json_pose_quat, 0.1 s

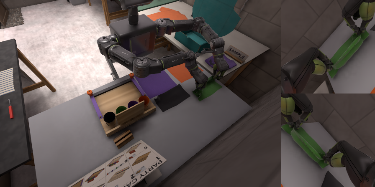R 542 190 59, 22 0 -98, 94 27 21, 0, tips 14 41 125, 24 50 125, 6 52 126, -10 43 56, -22 41 51. L 540 363 57, 20 0 -98, -94 28 -19, 0, tips 15 -38 126, 25 -49 125, 6 -51 126, -10 -43 56, -22 -42 51. Base. Camera 758 -413 725, -47 31 -83, 53 85 1
{"right": {"position": [0.542, 0.190, 0.059], "rotation": [0.087, 0.601, 0.792, 0.065], "gripper": 0.000, "thumb": [0.014, 0.041, 0.125], "index": [0.024, 0.050, 0.125], "middle": [0.006, 0.052, 0.126], "ring": [-0.010, 0.043, 0.056], "little": [-0.022, 0.041, 0.051]}, "left": {"position": [0.540, 0.363, 0.057], "rotation": [0.082, -0.596, 0.796, -0.061], "gripper": 0.000, "thumb": [0.015, -0.038, 0.126], "index": [0.025, -0.049, 0.125], "middle": [0.006, -0.051, 0.126], "ring": [-0.010, -0.043, 0.056], "little": [-0.022, -0.042, 0.051]}, "base": [0.000, 0.000, 0.000]}

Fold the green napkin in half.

{"right": {"position": [0.529, 0.190, 0.049], "rotation": [0.086, 0.601, 0.792, 0.063], "thumb": [0.016, 0.059, 0.119], "index": [0.022, 0.042, 0.123], "middle": [0.006, 0.044, 0.121], "ring": [-0.011, 0.042, 0.056]}, "left": {"position": [0.528, 0.363, 0.046], "rotation": [0.081, -0.596, 0.797, -0.061], "thumb": [0.016, -0.058, 0.119], "index": [0.022, -0.041, 0.122], "middle": [0.006, -0.044, 0.122], "little": [-0.021, -0.041, 0.051]}}
